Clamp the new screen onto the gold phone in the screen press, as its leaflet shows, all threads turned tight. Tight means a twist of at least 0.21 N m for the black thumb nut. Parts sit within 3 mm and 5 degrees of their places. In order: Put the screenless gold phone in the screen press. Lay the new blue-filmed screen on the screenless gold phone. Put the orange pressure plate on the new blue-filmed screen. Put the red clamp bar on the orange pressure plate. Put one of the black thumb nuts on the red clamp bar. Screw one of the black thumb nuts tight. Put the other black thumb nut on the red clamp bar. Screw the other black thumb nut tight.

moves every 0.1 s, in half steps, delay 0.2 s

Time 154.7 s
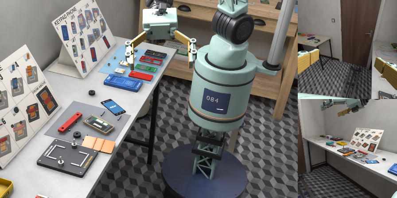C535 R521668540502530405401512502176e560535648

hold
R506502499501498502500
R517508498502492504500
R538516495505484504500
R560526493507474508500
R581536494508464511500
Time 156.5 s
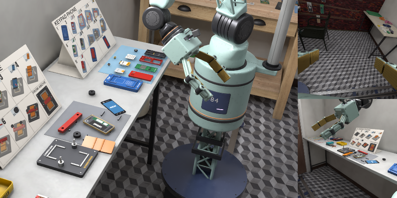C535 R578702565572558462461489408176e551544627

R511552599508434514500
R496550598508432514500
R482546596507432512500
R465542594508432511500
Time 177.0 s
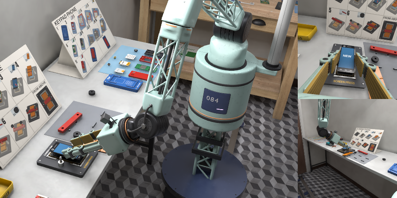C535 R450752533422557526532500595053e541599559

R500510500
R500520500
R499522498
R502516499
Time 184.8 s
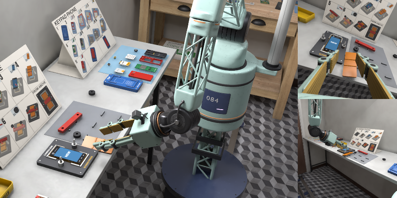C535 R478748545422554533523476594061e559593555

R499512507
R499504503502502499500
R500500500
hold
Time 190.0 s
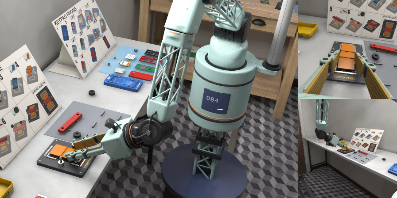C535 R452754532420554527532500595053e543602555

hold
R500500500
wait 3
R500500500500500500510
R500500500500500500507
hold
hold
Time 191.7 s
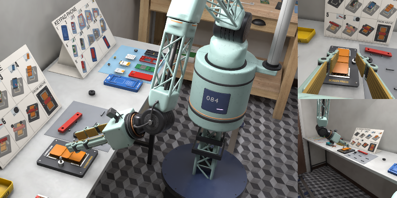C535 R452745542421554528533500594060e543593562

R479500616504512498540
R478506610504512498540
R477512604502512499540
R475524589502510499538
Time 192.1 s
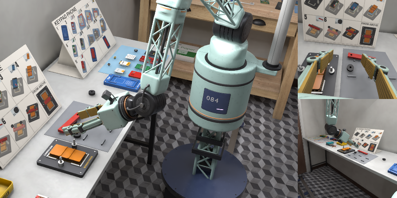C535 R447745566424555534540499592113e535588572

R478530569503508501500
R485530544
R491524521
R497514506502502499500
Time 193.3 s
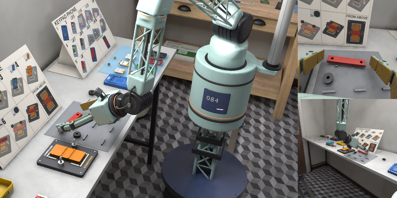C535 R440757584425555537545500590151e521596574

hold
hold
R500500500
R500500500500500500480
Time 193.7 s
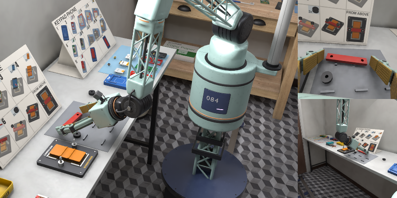C535 R440760584425555537544500590151e520598573

hold
hold
hold
hold
R500500500500500500493
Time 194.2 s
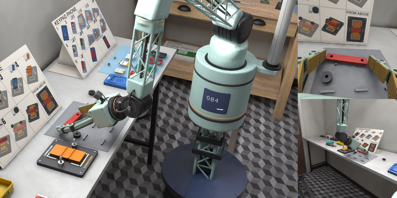C535 R440760584425555537544500590135e520598573

hold
hold
R498488501500500500504
R499472498
R501452493
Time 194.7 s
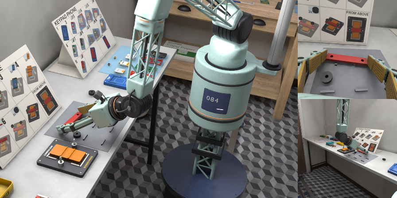C535 R440759584425555537544500590135e521598573

R503440485500500500500
R503438469500498500500
R505444447500496500500
R506458424501494502500
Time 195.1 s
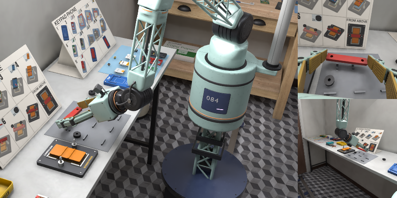C535 R440749582425555536544500590135e527588578

R508474407501492502500
R509490395501492502500
R510500392499490503500
R507506396498488501500
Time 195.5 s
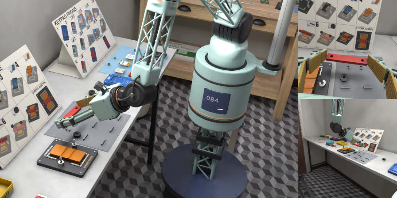C535 R442740564424555534540499592135e535587573

R508510407498488501500
R507516421498490501500
R506522440498492501500
R501522463
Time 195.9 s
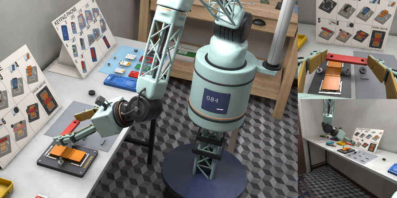C535 R445742542422555530535499594135e540593564

R500518484
R499512498
hold
hold
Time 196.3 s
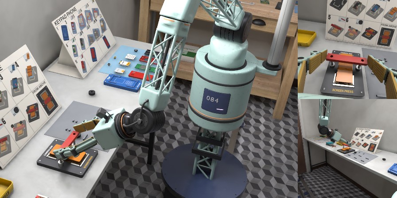C535 R445746535421554528533499595135e540597561

hold
R500506500500498500500
R499514498
R499516498
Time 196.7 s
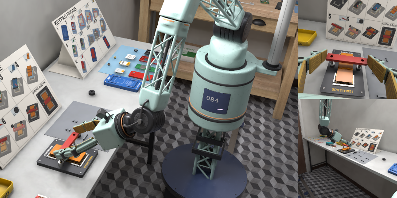C535 R445747535421555527532500595135e540597561

R500516500
R501518502
R500522500
R500522500
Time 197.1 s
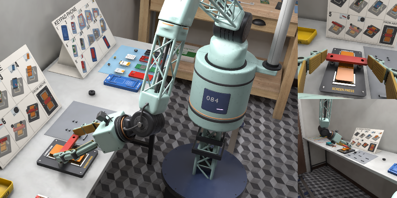C535 R445750535420555526531500595135e539600559

R500518500
hold
hold
hold
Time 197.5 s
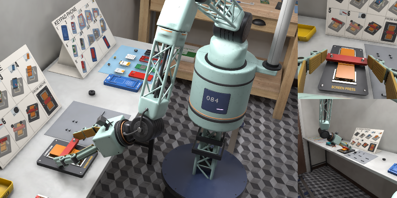C535 R445755535420554526531500595135e538603558

R500500500
R500502500500500500510
hold
hold
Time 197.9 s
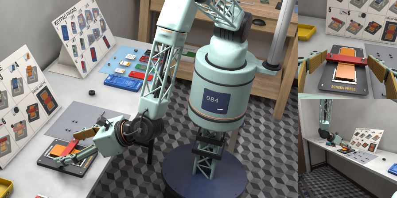C535 R445755535420555526531500595135e538602558

R500500500
R502496499
R504486498
R507470501
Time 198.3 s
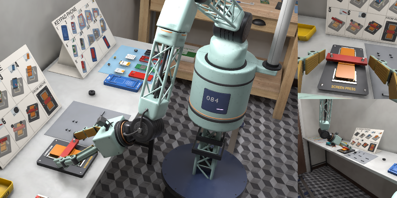C535 R445754535420555526531500595146e538602558

R512454518497500495500
R517446543496498489460
R515454574494498481460
R512470598492496473460
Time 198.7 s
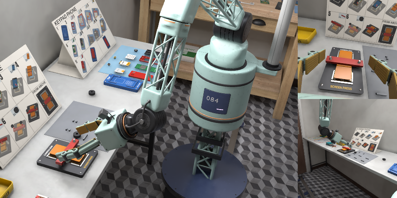C535 R448745539422558524530500595145e541592565

R509484613490496469500
R510492622491498466460
R509496625492498464460
R509496625492498464460
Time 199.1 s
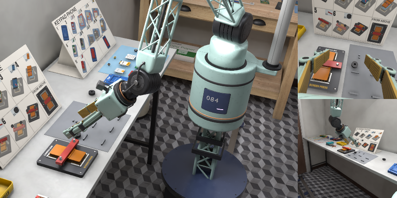C535 R450741562434573517526501597107e536572588

R509496621493498465460
R508498614493498467460
R505498602494498472461
R503498585496498475500
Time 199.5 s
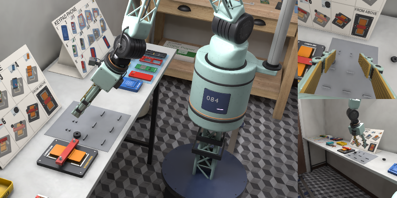C535 R452740588453588510523501597067e530560613

R504502571497498479500
R502502563497500481500
R505500559498500483500
R503502555499498485500
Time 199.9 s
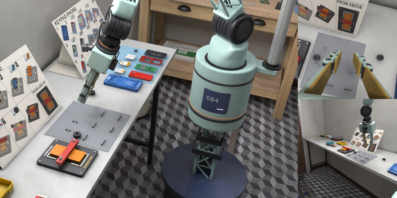C535 R452739605467594506521501598042e526555629

R504502553499498485500
R504500553499498485500
R504502557499498485500
R504504562498498483500
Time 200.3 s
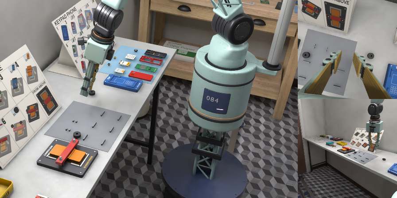C535 R452740617478597503519501598042e523554639

R503510569497498481500
R505518577497498479500
R505530579497496479500
R505544563497496481500
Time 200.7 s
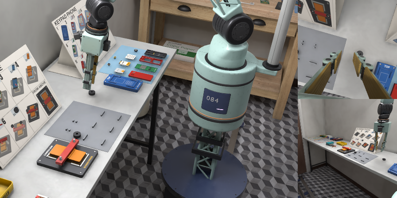C535 R453742632491600500518501598042e517555650

R502548542498498488500
R503540521
R502524508504500498500
R503510501
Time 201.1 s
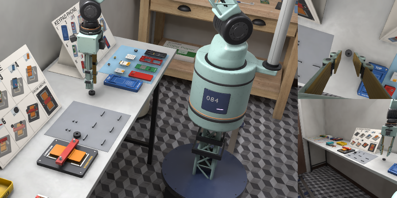C535 R454751643501600498516502599042e506562656

hold
hold
hold
R500510500
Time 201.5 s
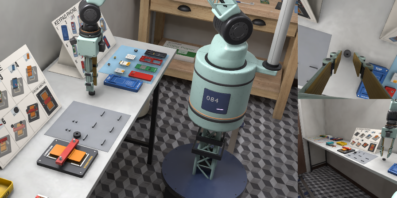C535 R454752643502600499516501599042e505563655

R502518499501500502500
R502524499
R502524499501500502500
R500522500
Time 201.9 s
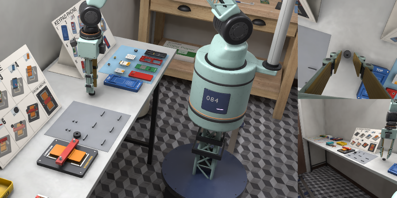C535 R454756643501600500516500599042e503565654

R500516500
hold
hold
R500500500501498502481
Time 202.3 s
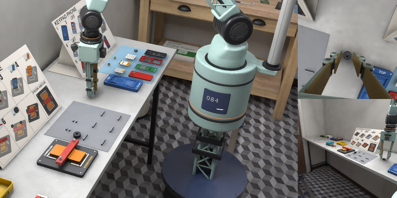C535 R454759643500600500516500599042e501567654

hold
R500500500500500500500
hold
hold
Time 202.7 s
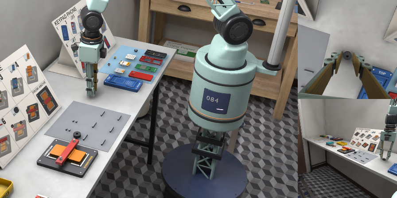C535 R454759643500600500515500599029e501567653

hold
R500500500500500500491
hold
hold
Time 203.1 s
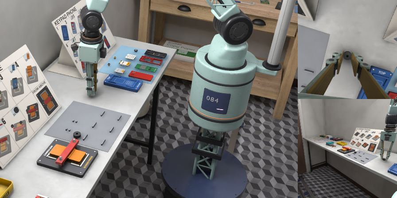C535 R454759643500600500515500599029e501567653

R499484498
R499468498
R500448496
R498438488500498500500
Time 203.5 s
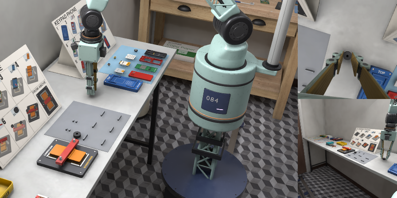C535 R454756642500600500515500599029e503564654

R495430471499496498500
R493434454499494498500
R490448428501488497500
R487464405500484500500
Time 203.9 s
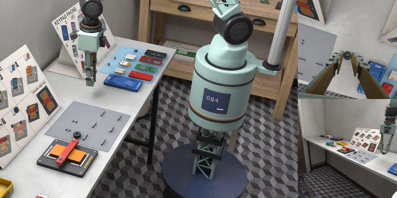C535 R453741636500600500513500599029e514557653

R484484388500484500500
R484496379497482499500
R483502373497480499500
R484502374496482500500
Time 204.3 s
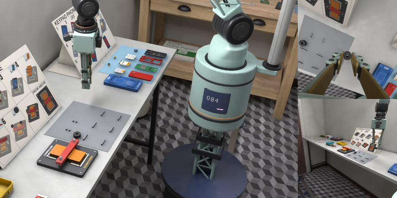C535 R450736613500600502500498600029e517558640

R484502374496482500500
R484502374494480501500
R484502374494480501500
R482502375496482502500
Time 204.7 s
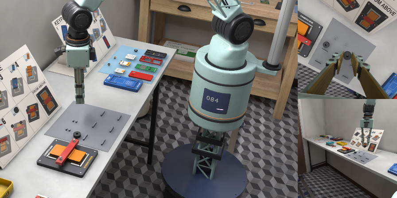C535 R447736585501600502486498599029e515564624

R482504375496482502500
R484504374496480500500
R483504377494480501500
R483506377494482501500
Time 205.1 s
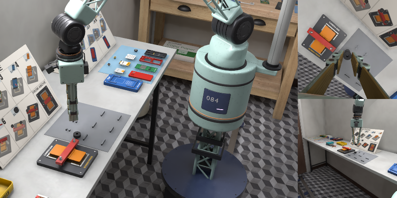C535 R444736558501600502471498596029e514573609

R485510385496482502500
R486516394496484502500
R487526414495488503500
R490534435495490503500
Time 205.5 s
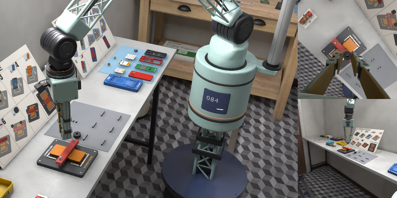C535 R441737533501600502459498591029e512584595

R494534460
R497528481496498502500
R498514496
hold
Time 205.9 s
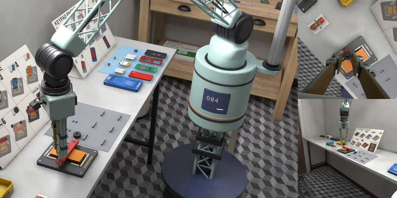C535 R440744523500600501455499589029e511592588

hold
hold
hold
hold
